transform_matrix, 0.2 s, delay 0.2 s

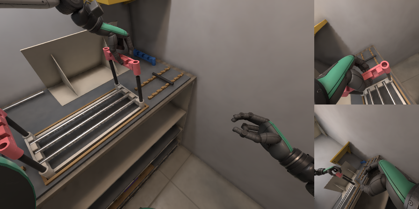R 411 -148 144, 8 100 0, 100 -8 0, 27, tips 15 26 124, 24 68 126, 6 68 126, -10 40 66, -21 40 59. L 552 262 233, -10 -17 -98, -87 48 1, 18, tips 15 -28 124, 23 -61 125, 6 -61 125, -10 -43 56, -22 -42 51. Base. Head 14 43. Camera 109 21 501, 66 18 -73, 25 -97 -2
right matrix: -0.003 0.997 0.082 0.411 -0.004 -0.082 0.997 -0.148 1.000 0.002 0.005 0.144; gripper: 0.027; thumb: 0.015 0.026 0.124; index: 0.024 0.068 0.126; middle: 0.006 0.068 0.126; ring: -0.010 0.040 0.066; little: -0.021 0.040 0.059
left matrix: -0.474 -0.875 -0.100 0.552 -0.859 0.484 -0.166 0.262 0.194 0.007 -0.981 0.233; gripper: 0.018; thumb: 0.015 -0.028 0.124; index: 0.023 -0.061 0.125; middle: 0.006 -0.061 0.125; ring: -0.010 -0.043 0.056; little: -0.022 -0.042 0.051
base: 0.000 0.000 0.000
head: 0.250 0.751

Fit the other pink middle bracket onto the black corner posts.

right matrix: -0.003 0.997 0.082 0.411 -0.004 -0.082 0.997 -0.149 1.000 0.003 0.005 0.144; middle: 0.007 0.068 0.125; little: -0.022 0.040 0.059
left matrix: -0.491 -0.867 -0.083 0.553 -0.857 0.498 -0.134 0.260 0.158 0.005 -0.987 0.225; gripper: 0.004; thumb: 0.016 -0.045 0.119; index: 0.022 -0.054 0.122; middle: 0.006 -0.052 0.122; little: -0.021 -0.041 0.051
